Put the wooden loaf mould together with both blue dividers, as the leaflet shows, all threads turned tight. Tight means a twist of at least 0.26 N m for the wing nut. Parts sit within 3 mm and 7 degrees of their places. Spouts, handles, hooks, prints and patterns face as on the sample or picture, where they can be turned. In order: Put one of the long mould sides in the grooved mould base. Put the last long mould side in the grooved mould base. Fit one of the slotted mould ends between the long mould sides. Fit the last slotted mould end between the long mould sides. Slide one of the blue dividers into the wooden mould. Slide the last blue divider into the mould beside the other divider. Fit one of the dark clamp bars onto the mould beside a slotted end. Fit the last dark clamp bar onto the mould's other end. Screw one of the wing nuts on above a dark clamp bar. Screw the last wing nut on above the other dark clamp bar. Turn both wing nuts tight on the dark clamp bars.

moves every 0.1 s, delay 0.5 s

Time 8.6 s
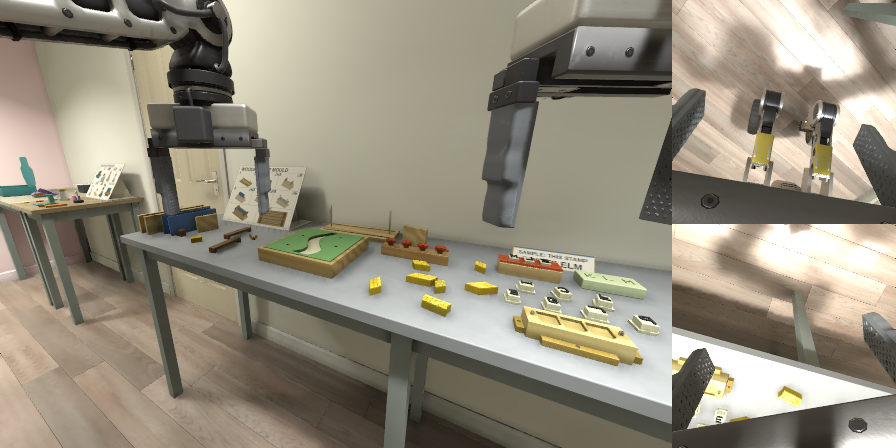C515 R544508290500600500400500494110e599482253 L462515329500600500600500506110e430481268 E497515

hold
R500499500 L500499500
R500495500e500495500 L500495500e500495500
R500491500e500490500 L500490500e500490500
R500487500e500486500 L500486500e500486500
R500483500e500483500 L500483500e500483500
R500478500e499480500 L500479500e501480500
R500474500e498479500 L500475500e502480501
R500477500e499480500 L500477500e501480501
R500480500e500480500 L500480500e500480500
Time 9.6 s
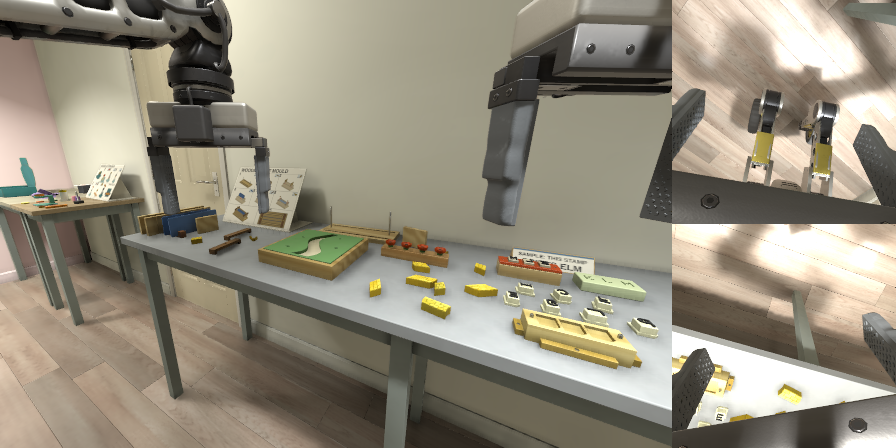C515 R544508290500600500400500494110e599481253 L462515329500600500600500506110e430480268 E497515

R500481500e500480500 L500480500e500480500
R500480500e500480500 L500480500e500480500
R500481500e500480500 L500481500e500480500
R500480500e500480500 L500481500e500480500
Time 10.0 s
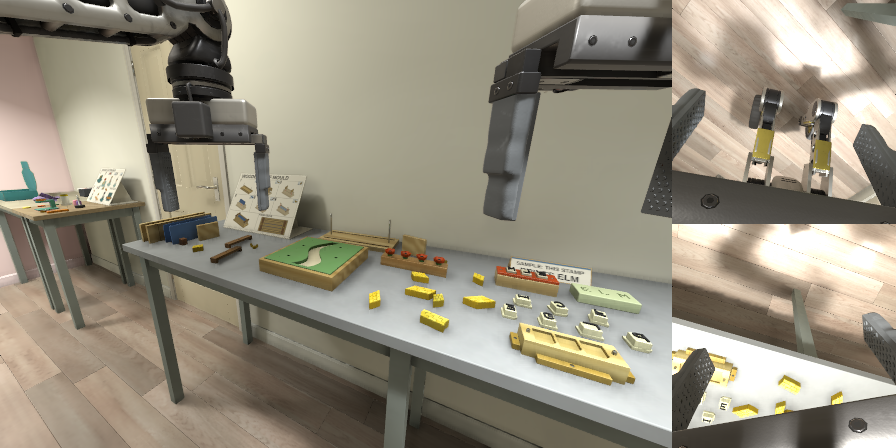C515 R544507290500600500400500494110e598482253 L462514329500600500600500506110e431481268 E497515

R500481500e500480500 L500481500e500480500
R500480500e500480500 L500480500e500480500
R500480500e500480500 L500480500e500480500
R500481500e501481500 L500481500e500480500
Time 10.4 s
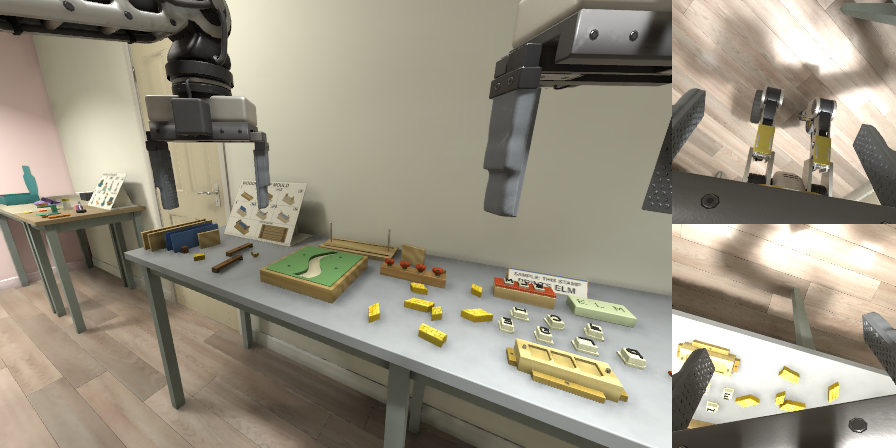C515 R544507290500600500400500494110e598481253 L461514329500600500600500506110e431480268 E497515

R500481500e500481500 L500480500e500480500
R500481500e500481500 L500480500e500481500
R500481500e500481500 L500482500e499481500
R500481500e500481500 L500482500e500481500
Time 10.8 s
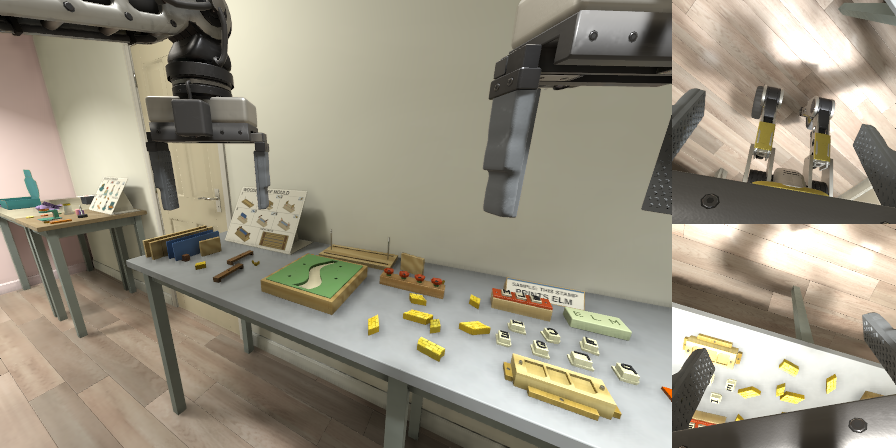C515 R544507290500600500400500494110e598481253 L461514329500600500600500506110e431480268 E497515

R500482500e500481500 L500481500e500481500
R500481500e500481500 L500481500e500481500
R500481500e500481500 L500481500e500481500
R500481500e500481500 L500482500e500481500
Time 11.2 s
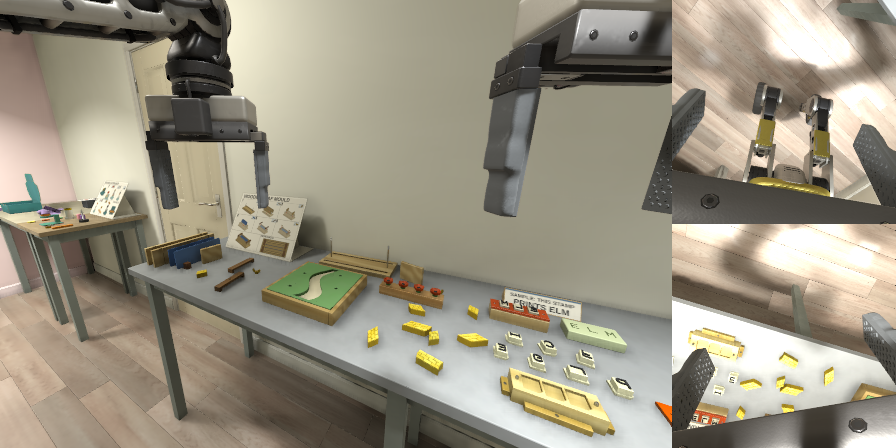C515 R544507290500600500400500494110e598481253 L462514329500600500600500506110e431480268 E497515

R500481500e500481500 L500481500e500481500
R500481500e501481500 L500481500e500481500
R500481500e500481500 L500480500e500481501
R500481500e500481500 L500481500e500481500
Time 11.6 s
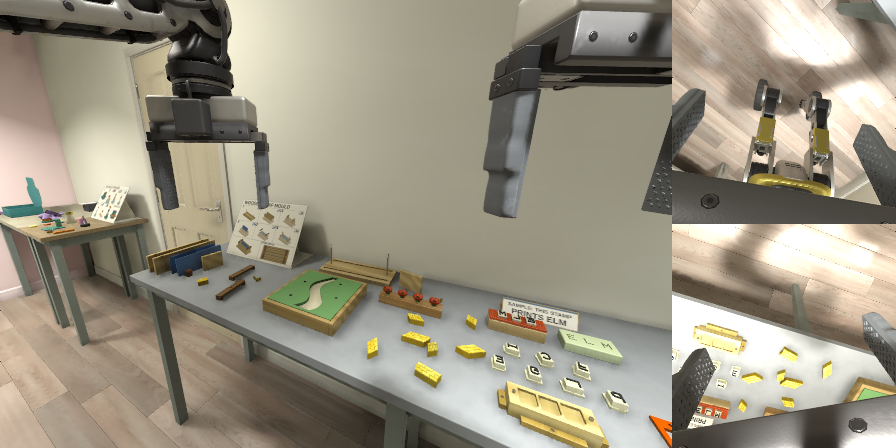C515 R544507290500600500400500494110e598482253 L461514329500600500600500506110e431481268 E497515

R500483500e501481500 L500483501e499481500
R500486500e503482500 L500487500e497480499
R500491500e502487500 L500491500e497485499
R500496500 L500495500e499493500
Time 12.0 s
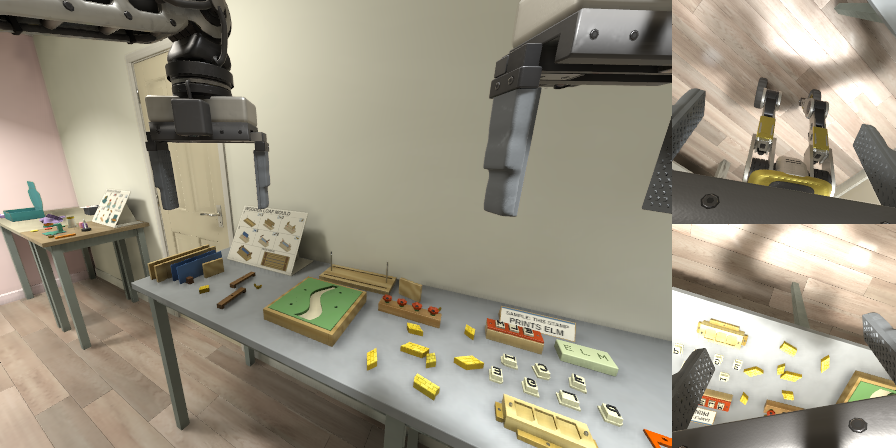C515 R544507290500600500400500494110e598481253 L462514329500600500600500506110e431480268 E497515

hold
hold
hold
hold
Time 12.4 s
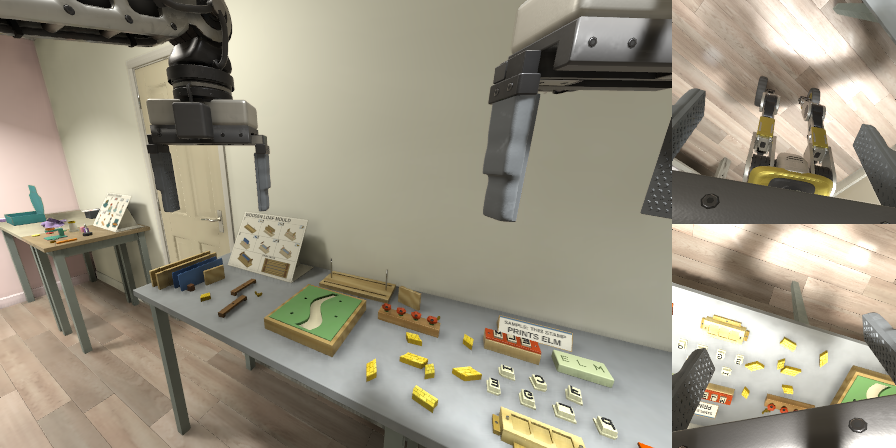C515 R544508290500600500400500494110e599482253 L462516329500600500600500506110e430481268 E497515

B500500506
R500499500 B500500520
R499499500 L499500500 B500500537
L498500500 B500500551
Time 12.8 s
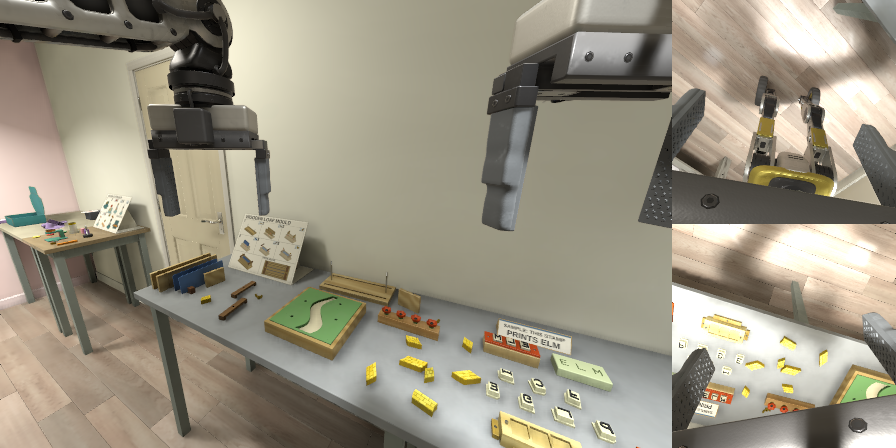C515 R544509290500600500400500494110e599482253 L462516329500600500600500506110e430481268 E497515

R498500500 B500500559
L499499499 B500500558
R500500500 B500500549
B500500535
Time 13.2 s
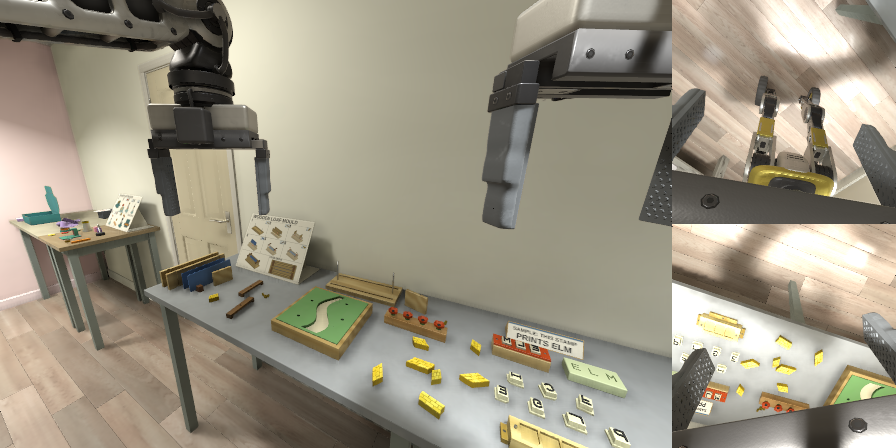C515 R544509290500600500400500494110e599482253 L462516329500600500600500506110e430481268 E497515

L501500500 B500500517
L502500501 B503500505
R502500500 B509500505
R501500501 B517500512
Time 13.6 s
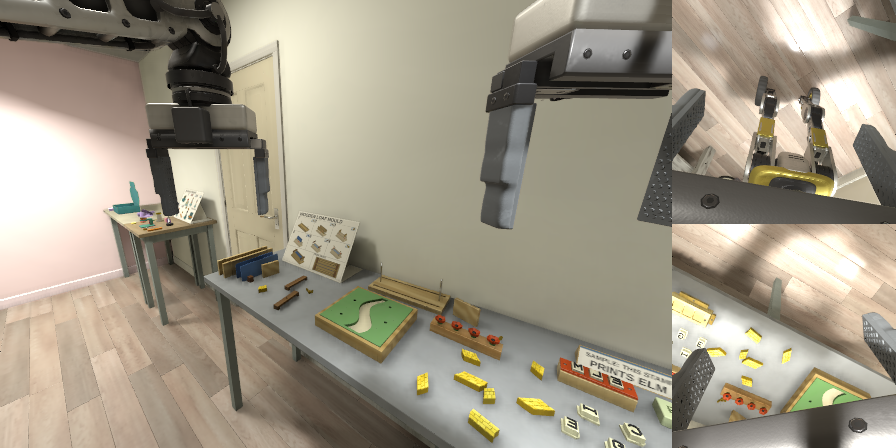C515 R544509290500600500400500494110e600482252 L461516329500600500600500506110e431481268 E497515

B526500518
B533501524
B540501529
B546501534
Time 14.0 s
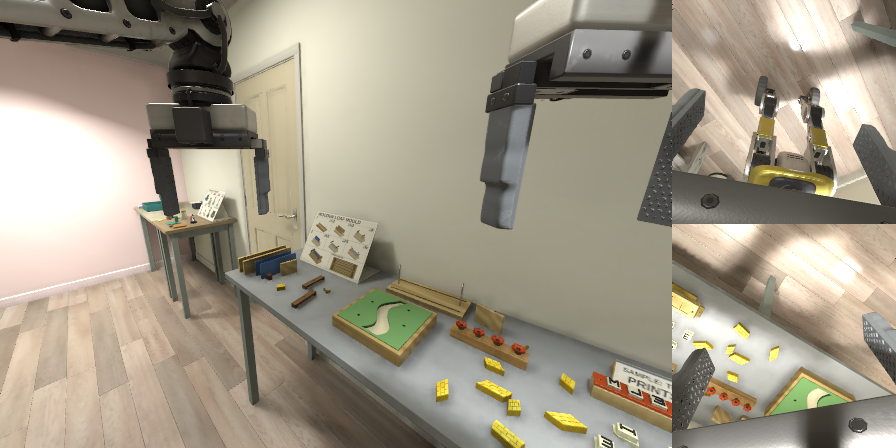C515 R544509290500600500400500494110e599483254 L462515329500600500600500506110e430481268 E497515

B551502538
L499501501 B556503541
B561503544
R499500501 B564502547
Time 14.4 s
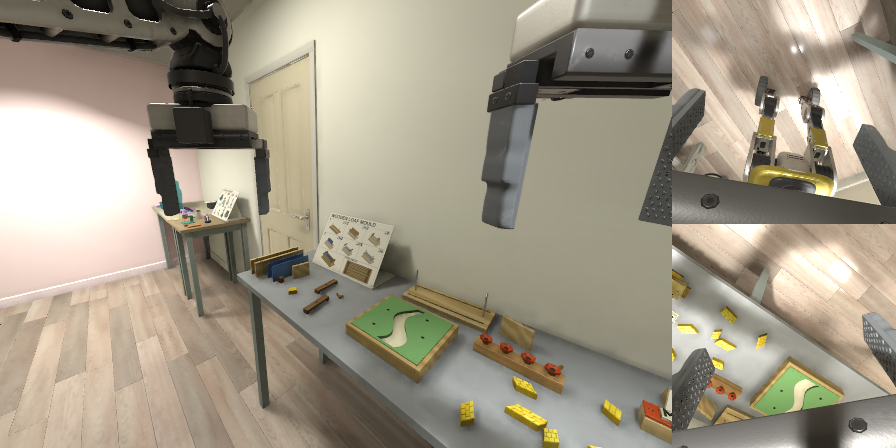C515 R544509290500600500400500494110e599482254 L461516329500600500600500506110e430481268 E497515

B567503549
B568503551
B569503551
B569503551
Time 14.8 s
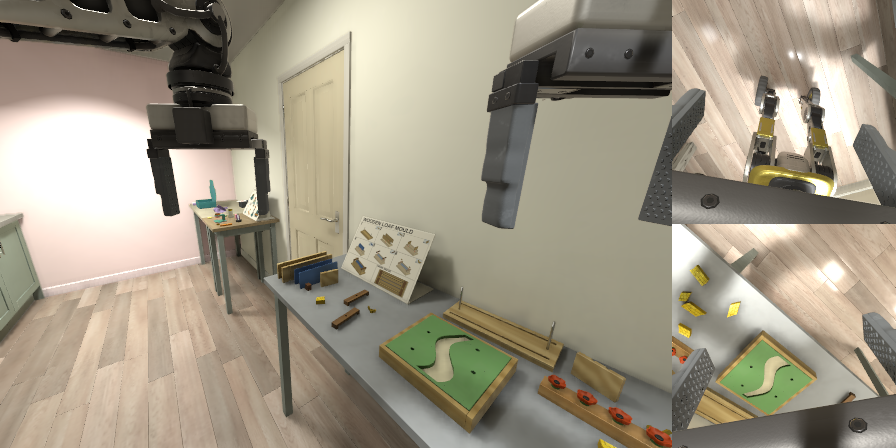C515 R544509290500600500400500494110e599482254 L461516329500600500600500506110e430481268 E497515

B569504550
B567504549
B564503547
B560502545
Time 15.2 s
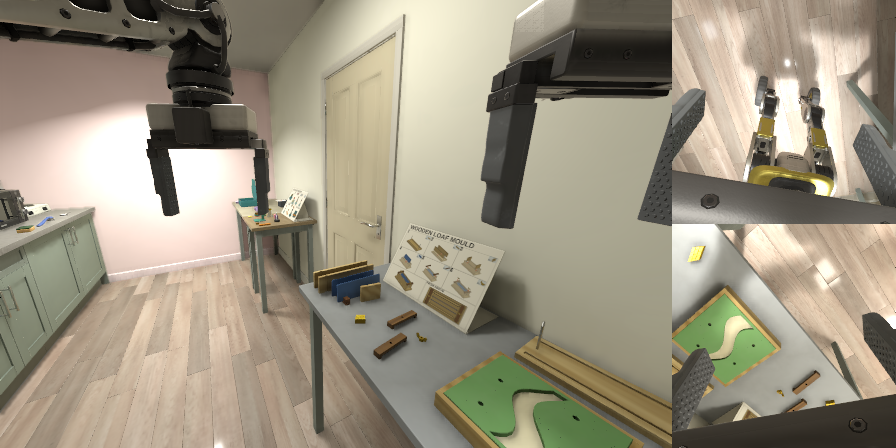C515 R544509290500600500400500494110e600482248 L461516329500600500600500506110e431481265 E497515

B556502542
B551502538
B546502533
B540501529
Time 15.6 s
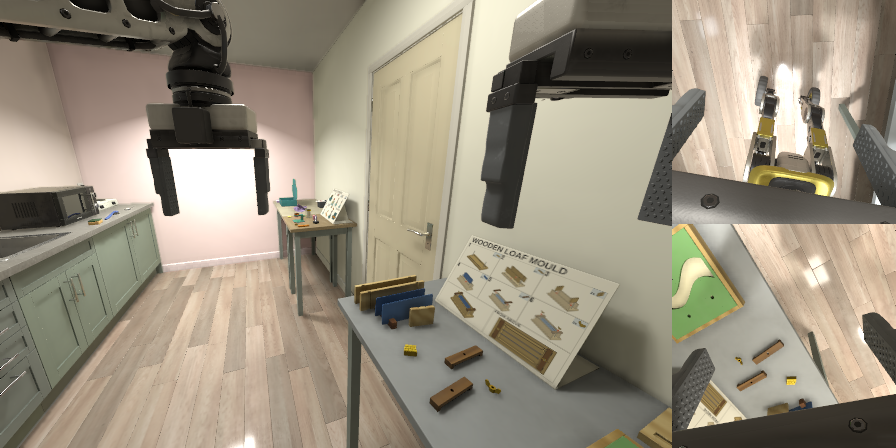C515 R544509290500600500400500494110e599482253 L461516329500600500600500506110e430481267 E497515

B533500524
B525500519
B517500513
L501499498 B510500507
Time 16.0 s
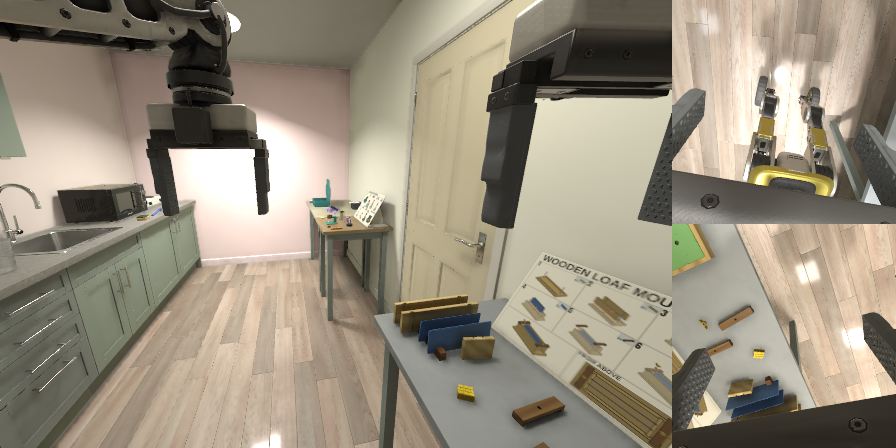C515 R544509290500600500400500494110e599482253 L461516329500600500600500506110e430481267 E497515

L501499499 B505500501
B508500493
B518500484
B530500475
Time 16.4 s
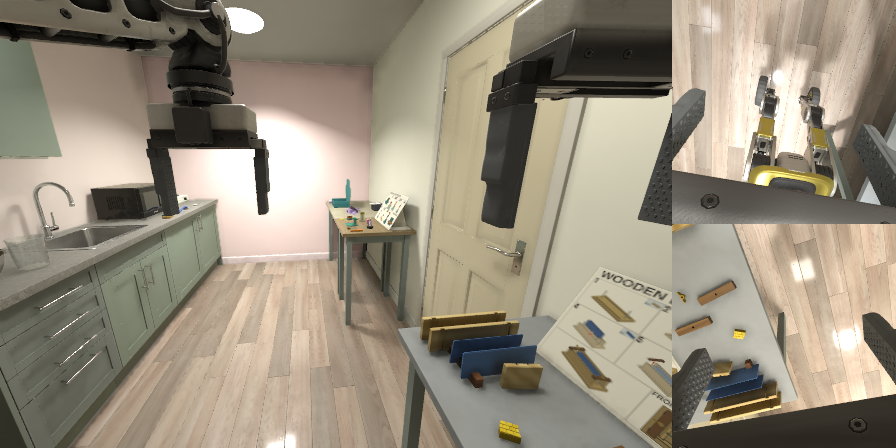C515 R544509290500600500400500494110e599482252 L461516329500600500600500506110e430481267 E497515

R501501504 B540499467
B548498459
L502500501 B555497453
B561497449
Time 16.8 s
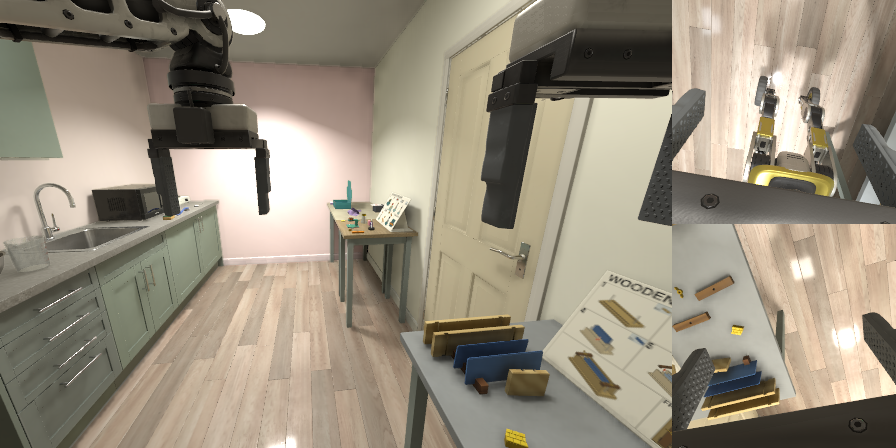C515 R544509290500600500400500494110e599483253 L462515329500600500600500506110e430482266 E497515

B564497447
R500501501 B565497445
B564497445
B562497447
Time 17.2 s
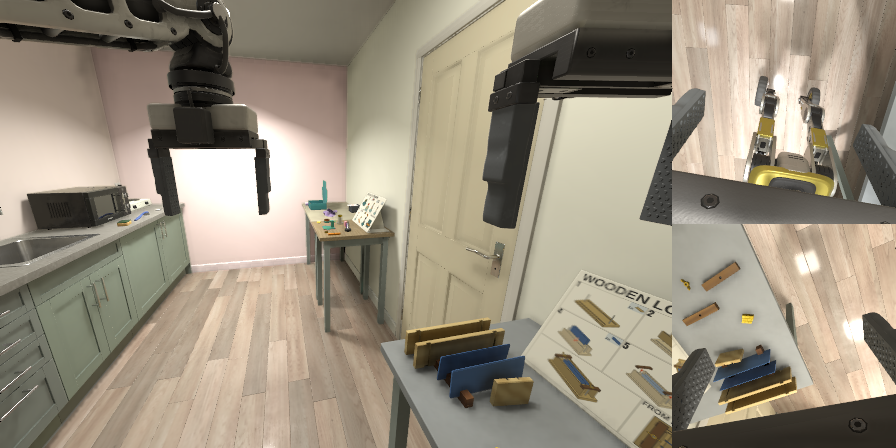C515 R544509290500600500400500494110e599483254 L462515329500600500600500506110e430482268 E497515

B558497451
B552498456
B544498462
B535499470
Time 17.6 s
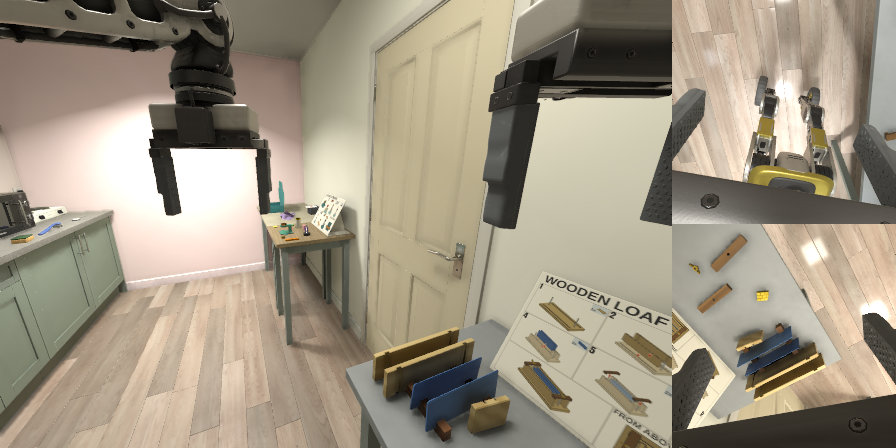C515 R544509290500600500400500494110e599483252 L462516329500600500600500506110e430482263 E497515

B525499478
L499499498 B515500487
R499499498
L499499497
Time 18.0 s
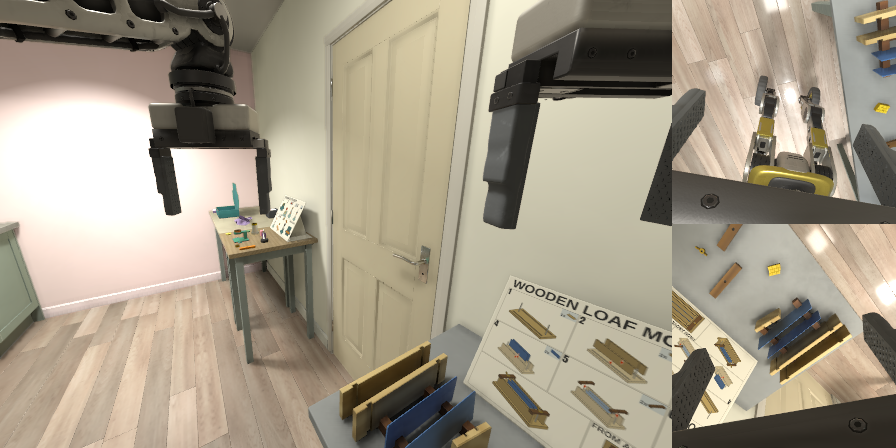C515 R544509290500600500400500494110e599482253 L462516329500600500600500506110e431481267 E497515

hold
L500500500
hold
hold
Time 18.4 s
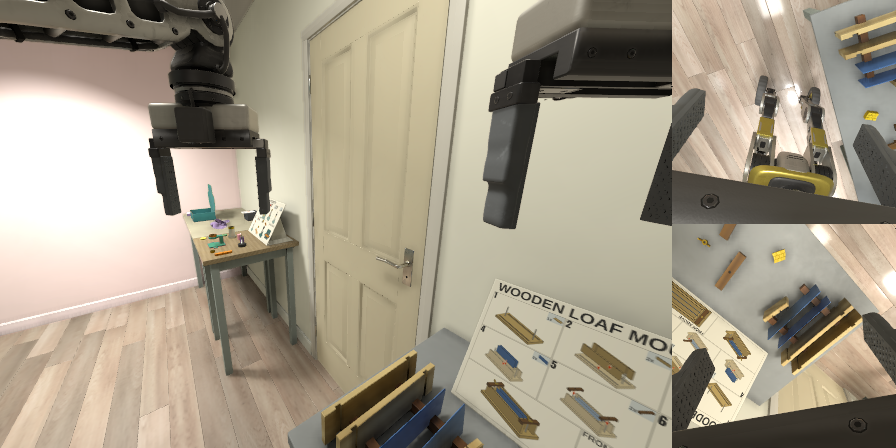C515 R544509290500600500400500494110e599482253 L462516329500600500600500506110e430481268 E497515

R500500500
hold
hold
E496501
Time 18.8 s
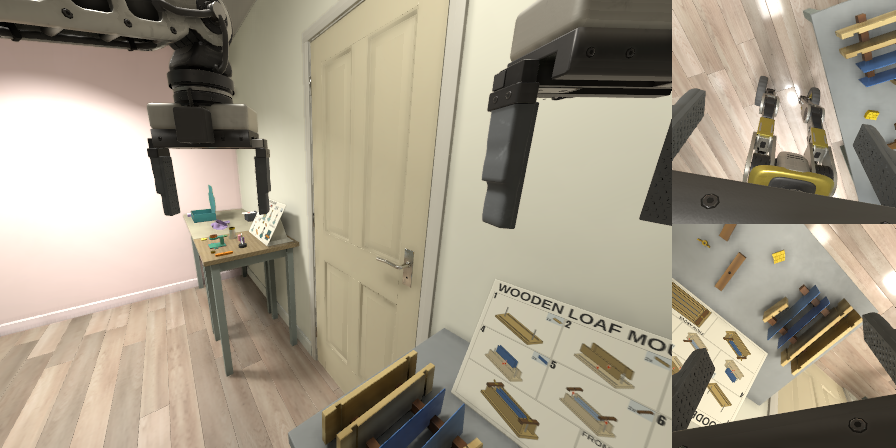C515 R544509290500600500400500494110e599482253 L462516329500600500600500506110e430481267 E497515

E478506
E449513
E415522
E387529
E371534
